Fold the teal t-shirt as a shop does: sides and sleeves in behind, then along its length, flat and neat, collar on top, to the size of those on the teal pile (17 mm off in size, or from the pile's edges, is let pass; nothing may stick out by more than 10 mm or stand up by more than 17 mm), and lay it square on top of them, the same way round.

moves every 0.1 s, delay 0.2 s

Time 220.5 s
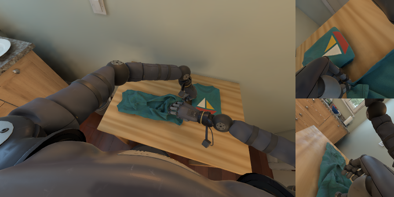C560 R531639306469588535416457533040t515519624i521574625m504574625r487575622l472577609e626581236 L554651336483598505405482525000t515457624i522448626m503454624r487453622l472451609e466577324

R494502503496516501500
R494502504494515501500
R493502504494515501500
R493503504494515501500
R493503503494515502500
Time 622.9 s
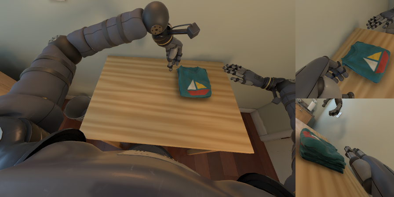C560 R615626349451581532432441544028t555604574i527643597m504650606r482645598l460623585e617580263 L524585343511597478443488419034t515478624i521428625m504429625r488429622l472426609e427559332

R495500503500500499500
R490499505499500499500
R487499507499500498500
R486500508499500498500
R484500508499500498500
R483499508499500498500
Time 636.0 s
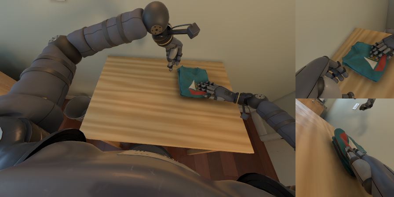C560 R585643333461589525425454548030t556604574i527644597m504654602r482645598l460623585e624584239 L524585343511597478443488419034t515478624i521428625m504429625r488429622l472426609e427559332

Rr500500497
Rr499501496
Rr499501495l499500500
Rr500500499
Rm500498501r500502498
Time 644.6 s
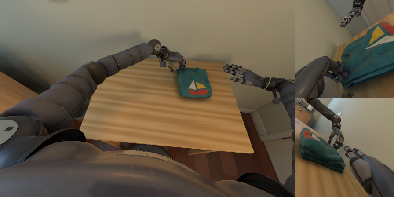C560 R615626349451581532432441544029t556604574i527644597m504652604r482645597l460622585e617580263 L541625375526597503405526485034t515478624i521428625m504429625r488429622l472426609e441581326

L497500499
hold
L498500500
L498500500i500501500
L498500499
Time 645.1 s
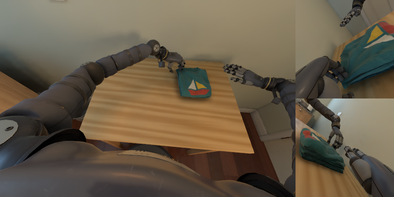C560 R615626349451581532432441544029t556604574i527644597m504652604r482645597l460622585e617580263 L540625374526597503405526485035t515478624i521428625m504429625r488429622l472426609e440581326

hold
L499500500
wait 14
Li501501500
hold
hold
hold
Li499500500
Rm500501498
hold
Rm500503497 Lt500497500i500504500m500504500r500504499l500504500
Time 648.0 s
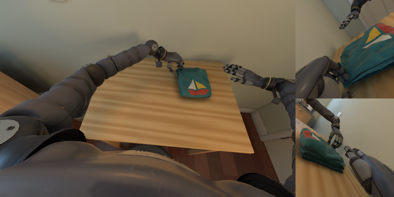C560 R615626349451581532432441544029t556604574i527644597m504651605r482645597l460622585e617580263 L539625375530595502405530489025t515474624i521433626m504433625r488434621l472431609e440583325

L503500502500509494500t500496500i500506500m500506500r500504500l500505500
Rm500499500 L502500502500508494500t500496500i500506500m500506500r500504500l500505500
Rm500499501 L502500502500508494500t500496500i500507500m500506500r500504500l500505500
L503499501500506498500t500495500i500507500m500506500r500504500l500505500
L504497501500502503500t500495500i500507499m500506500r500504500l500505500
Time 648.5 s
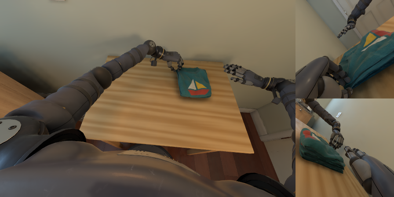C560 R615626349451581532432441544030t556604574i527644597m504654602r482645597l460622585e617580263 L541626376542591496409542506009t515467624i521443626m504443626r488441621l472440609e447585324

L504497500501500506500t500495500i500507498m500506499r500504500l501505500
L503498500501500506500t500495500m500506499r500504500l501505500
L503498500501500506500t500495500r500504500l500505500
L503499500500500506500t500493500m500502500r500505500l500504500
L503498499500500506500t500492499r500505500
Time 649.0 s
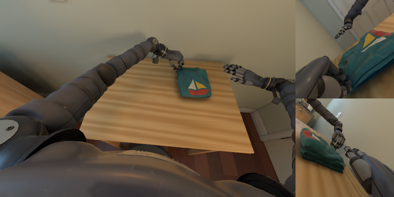C560 R615626349451581532432441544030t556604574i527644597m504654602r482645597l460622585e617580263 L543625376536593495407536509000t515462625i521451625m504452625r488447621l472448609e452582325

L501498500501500506500i500502500r500504500
L500499500t502483493i499509496m500505497
Lt504469484i497518492m501509495
Lt506458475i496524488m502512493
hold
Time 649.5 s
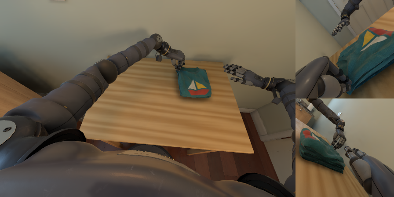C560 R615626349451581532432441544030t556604574i527644597m504654602r482645597l460622585e617580263 L543624376528596496405528510000t514457625i522451625m503453625r488453622l472451609e454578326

hold
Lt507466479i496520490m502510494r500499500l500499500
L499500501t505481489i498507496m501502497r499493501l498494501
L498500502500500502500t502508499i499491500m500486500r499484501l499484501
L498499501500500504500t501522501i499483500m500482501r500481500l500479500
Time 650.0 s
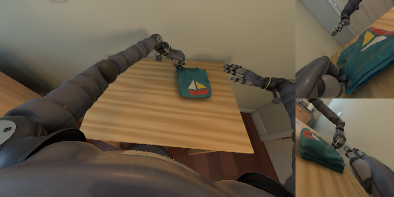C560 R615626349451581532432441544030t556604574i527644597m504654602r482645597l460622585e617580263 L543624376528596496405528510000t513452623i522451625m504453625r487452622l472450609e454578326

L498499500500501504500t501523503i500486501m500486501l501485499
L498500500501502503500i500488500m501489500r501492499l501493499
L497501501l501497500
L497501501500502500500t500502500r500498500
L496501501499503498500
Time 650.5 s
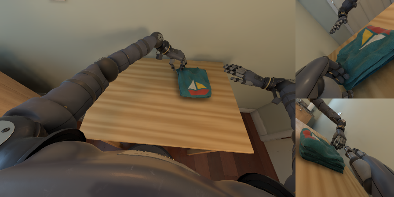C560 R615626349451581532432441544030t556604574i527644597m504654602r482645597l460622585e617580263 L542624376523597496403523512027t515474625i521432626m504433625r488431621l472429609e455577327

L496501501499503496500
L495503501499502492500
L495504501498502488500
L496505501497502485500
L498504501497502484500
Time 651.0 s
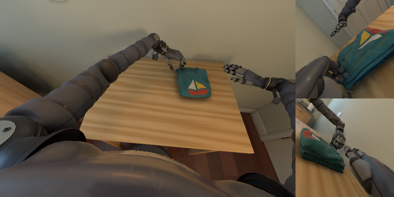C560 R615626349451581532432441544030t556604574i527644597m504654602r482645597l460622585e617580263 L540625377531595494406532515030t515475625i521430625m504431625r487430622l472428610e455578326

L499504500497501485500
L499503500497501486500
L499503500498500489500
L499502500499500493500
L500501500499500496500
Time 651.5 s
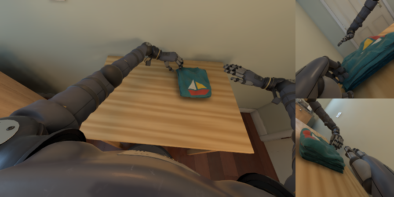C560 R615626349451581532432441544030t556604574i527644597m504654602r482645597l460622585e617580263 L540627377555582488419557515030t515475625i521430625m504431625r487430622l472428610e458582323

L500500500
hold
hold
L500500500500498499500t500496500i500502500m500502500r500502500l500502500
L501500500500496497500t500494500i500505500m500504500r500505500l500505500
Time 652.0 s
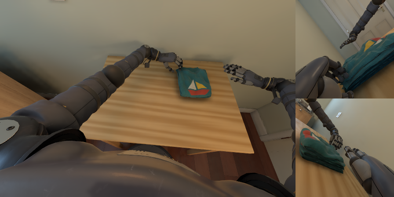C560 R615626349451581532432441544030t556604574i527644597m504654602r482645597l460622585e617580263 L540627377560579487422561514030t515475625i521430625m504431625r487430622l472428610e461582323

L501500500499495495500t500494500m500504500r500505500
L502499499499496495500t500495500i500505500m500504500r500505500l500505500
L503498500500496497500t500495500i500505500m500504500r500505500l500506500
L504497500500497499500t500495500i500505500m500504500r500505500l500506500
L503497499500499502500t500495500i500505500m500504500r500505500l500506500
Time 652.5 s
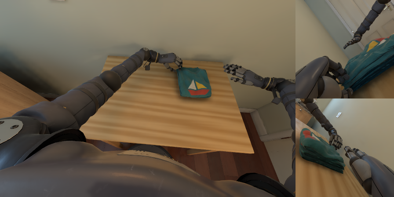C560 R615626349451581532432441544030t556604574i527644597m504654602r482645597l460622585e617580263 L541627377565576490425565509019t515469625i521435625m504435625r487436622l472433610e457588321

L504497499500500504500t500495500i500505500m500504500r500505500l500506500e496496503
L504497500501500506500t500495500i500505500m500504500r500505500l500506500
L504497500501500509500t500495500i500506500m500504500r500505500l500506499
L503496500501500511500t500494500i500506500m500505500r500505500l501506499
L503496500502500512500t500493499i500507499m500505500r500505500l501506500
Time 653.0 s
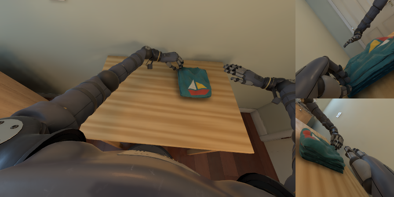C560 R615626349451581532432441544030t556604574i527644597m504654602r482645597l460622585e617580263 L543626377560580492421560508003t515461625i521444626m504442625r487445622l472444610e454588321

L502498499502500512500t500493499i499508498m500505500r500505500
L502498500501500510500t500496499m500506500r500505500
L501499500500500506500t500497499i499503499m500506500
Lt500495498i500504499m500504499
Lt502478493i499512496m500505497
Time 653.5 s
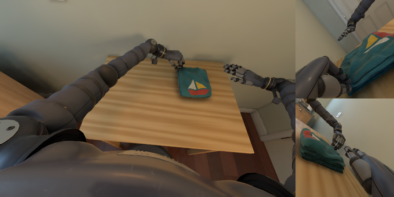C560 R615626349451581532432441544030t556604574i527644597m504654602r482645597l460622585e617580263 L544624377543590494410543509000t515461626i521448626m504448627r487452622l473451609e453583324

Lt504464483i498520491m501508494
Lt506458475i497524488m501510493
hold
Lt507463477
hold
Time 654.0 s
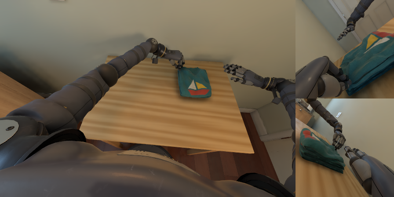C560 R615626349451581532432441544030t556604574i527644597m504654602r482645597l460622585e617580263 L544624377542590494410543509000t513452623i521449626m505449625r487453622l473451609e454582324

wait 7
L500501500
L500502500
L500503499
L499503499
L499503500
L500503500
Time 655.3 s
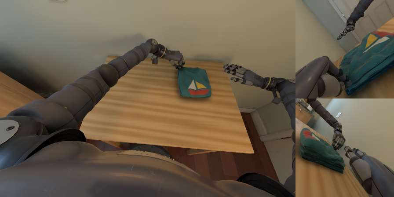C560 R615626349451581532432441544030t556604574i527644597m504654602r482645597l460622585e617580263 L544625377542590494410543509000t513451623i522451625m505448626r487453622l473451609e454582324

L500503499
L500503500
hold
hold
hold
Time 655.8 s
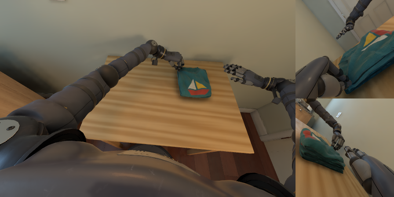C560 R615626349451581532432441544030t556604574i527644597m504654602r482645597l460622585e617580263 L544627377542590494410543509000t513451623i522451625m505448626r487453622l473451609e454583324

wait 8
L500498500t507466479i497521489r500499500
L500496500t505480489i498510495m500503497r499493501l499494501
L500494500t503508500i500492500m499487501r499480502l497484501
L500494499t502524502i501481500m499484500r499481500l500478500
L500494499t502525502i500484500m500487500r501487499l501483499
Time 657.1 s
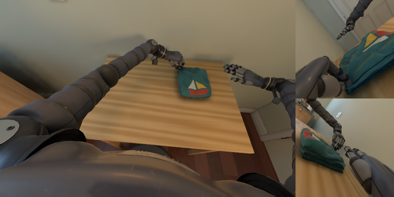C560 R615626349451581532432441544030t556604574i527644597m504654602r482645597l460622585e617580263 L544626377542590494410543509000t513451623i521448626m504447625r487449622l472447610e454583324

L500493500t501519501i499487500m500491499r501491499l501492499
L499493501500499500500m500495500l501496499
L499492500501497501500
L499492499500497501500i500499500
L499491499500497501500
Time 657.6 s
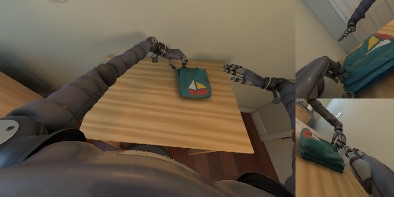C560 R615626349451581532432441544030t556604574i527644597m504654602r482645597l460622585e617580263 L544622377542591495410542508033t515477624i521430625m504429625r487428622l472427609e452582325

L499491499500497501500e489495503
L499491499500497501500
L498490499500496502500
L498489498499495502500
L497488496498493503500
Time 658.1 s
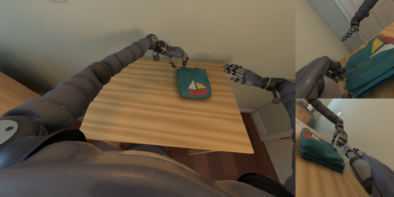C560 R615626349451581532432441544030t556604574i527644597m504654602r482645597l460622585e617580263 L543618376540592497408540503034t515478624i521429625m504429625r487428622l473426609e447581326

L496487494497491504500
L495486491497490505500
L494485488497490505500
L493484485496489505500
L492484483496489505500
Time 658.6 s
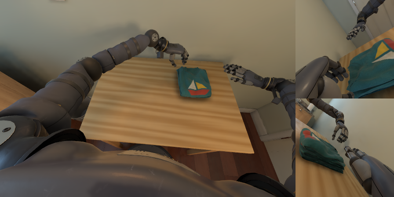C560 R615626349451581532432441544030t556604574i527644597m504654602r482645597l460622585e617580263 L541611373534594499407533487034t515478624i521429625m504429625r487428622l473426609e438577328

L491484482496489505500
L491484482496489505500
L491484483496489505500
L491485483496490505500
L492486484495490505500e491484502
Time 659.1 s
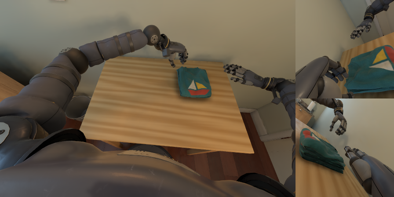C560 R615626349451581532432441544030t556604574i527644597m504654602r482645597l460622585e617580263 L537603365526597499408524468034t515478624i521429625m504429625r487428622l473426609e428569330

L492486485495489505500
L493487486494488504500
L493488486493488504500
L492488487493489504500
L492488487493489504500
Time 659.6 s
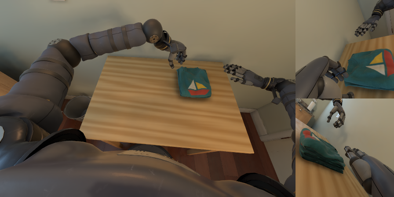C560 R615626349451581532432441544030t556604574i527644597m504654602r482645597l460622585e617580263 L531596356517598494416512446034t515478624i521429625m504429625r487428622l473426609e424561331

L492489487493489503500
L493489487494489503500
L493490487494488504500
L493489487493488504500
L493490487493489504500
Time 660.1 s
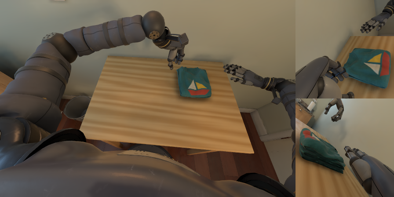C560 R615626349451581532432441544030t556604574i527644597m504654602r482645597l460622585e617580263 L527589349513598486429499429034t515478624i521429625m504429625r487428622l473426609e424557331

L493491487494490504500
L495495492496494503500
hold
L500500500
L500500500500500500500
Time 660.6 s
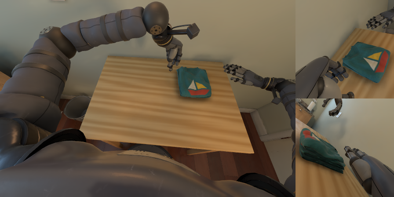C560 R615626349451581532432441544030t556604574i527644597m504654602r482645597l460622585e617580263 L524585343511597478442488419034t515478624i521429625m504429625r487428622l473426609e425553332

hold
R500499499 Lt500504500i500496500m500496500r500496499l500496500
R501497498500502499500 L497500500t500513500i500487500m500487500r500488499l500488500
R502495496499503499500 L494500500501499500500t500520500i500480500m500481500r501484501l500484500
R503492493499504499500 L491500500501498500500t500524500i500476500m500478500r500479500l500482497
R502491492499505499500 L490501500501498500500t500522499i500478499m500478500r500480500l500484494
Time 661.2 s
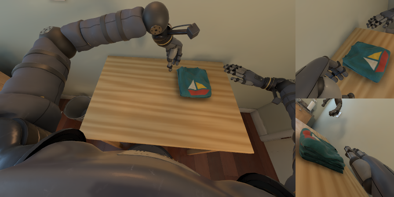C560 R615626349451581533432442545030t556604574i527644597m504654602r482645597l460622585e618580261 L524585343510597478442488419044t515483624i521424626m504423626r487423621l473420609e425553332

R502490492499506499500 L489501500502498500500t500514498l499488494
R502490491499507499500 L488501500502498501500r500492499
R503489490499507498500 L486501500501498501500r500496500e489495497
R503488489498507498500 L485501500502498501500r500497500l501500500
R502487488498508498500 L485501500502497500500l501501501
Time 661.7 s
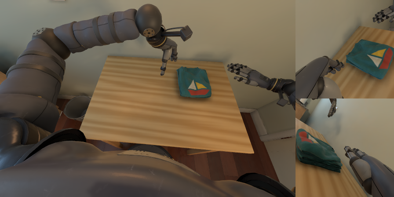C560 R616621345457583535436444553030t556604574i527644597m504653602r482645597l460622585e624578249 L518586343511598481446490417096t515512623i521395625m504395626r487396622l472397603e420553331

R502487487498509498500 L484501500502497500500
R501488486498509498500 L483501501502497501500l500499500
R500488486498509498500 L483501501502497501500
R500488486498510499500 L483502500502497501500
R499487485499510499500 L482502500503497501500
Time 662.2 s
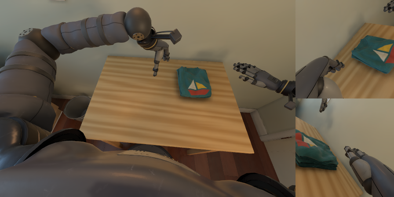C560 R618615339466586538443449564030t556604574i527644597m504653602r482645597l460622585e630570233 L510586344511598485450492414096t515512623i521395625m504394626r487393622l472397603e412552328

R498488484499510499500 L482501500503497501500
R498488484498511499500 L482501500502497501500
R499489484498511499500 L482501501502497501500
R499490485498511499500 L483502501502497500500
R499490485498510499500 L483502501502497500500
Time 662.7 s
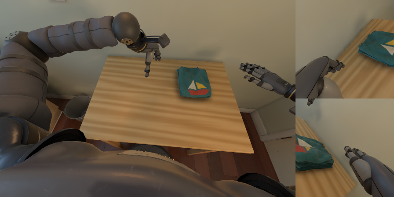C560 R618608331476588541456452576030t556604574i527644597m504653602r482645597l460622585e633557219 L500587344510599490455496411096t515512623i521395625m504394626r487393622l472397603e404552325

R498490485498509500500 L484501500502497501500
R499491485498509500500 L485501500502497501500
R499493486498509499500 L486502500502498501500
R499493487498508499500 L486501501502498501500
R499493488499508499500 L487501500502498501500
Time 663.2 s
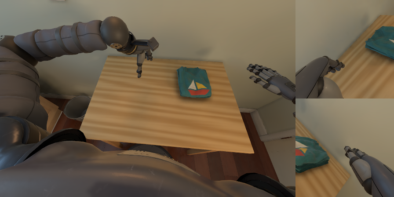C560 R618603323484590541470456585030t556604574i527644597m504653602r482645597l460622585e632541210 L492588344510599495460499408096t515512623i521395625m504394626r487393622l472397603e397553320

R499494488499507499500 L488501500501498500500
R499495489499506500500 L490501500501498500500
R499496491499505500500 L491501500
R500497493499504500500 L493501501501499501500
R500499495499503500500 L496500501e496496498
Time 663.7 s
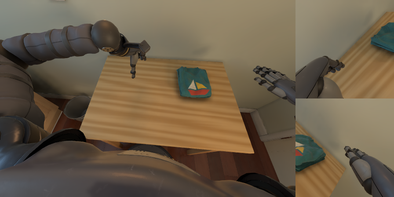C560 R617600316492591541482458589030t556604574i527644597m504653602r482645597l460622585e630531205 L485589345509600498464501407096t515512623i521395625m504394626r487393622l472397603e391553316

hold
hold
hold
hold
R500499500
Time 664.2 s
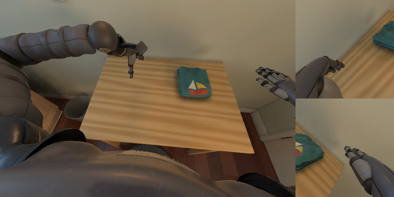C560 R617599314494591540486459590030t556604574i527644597m504653602r482645597l460622585e629528203 L483589345508600499464502407096t515512623i521395625m504394626r487393622l472397603e389552315

hold
hold
hold
hold
hold
hold
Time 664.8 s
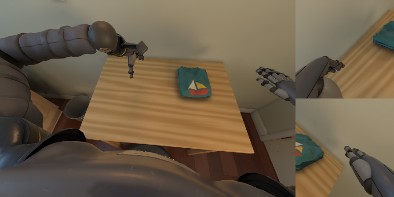C560 R617599314494591540486459590030t556604574i527644597m504653602r482645597l460622585e629528203 L483589345508600499464502407096t515512623i521395625m504394626r487393622l472397603e390552315

hold
hold
hold
hold
hold
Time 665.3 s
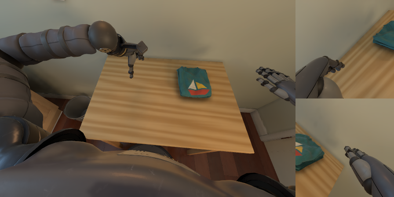C560 R617599314494591540486459590030t556604574i527644597m504653602r482645597l460622585e629528203 L483589345508600499464502407096t515512623i521395625m504394626r487393622l472397603e390552315

done
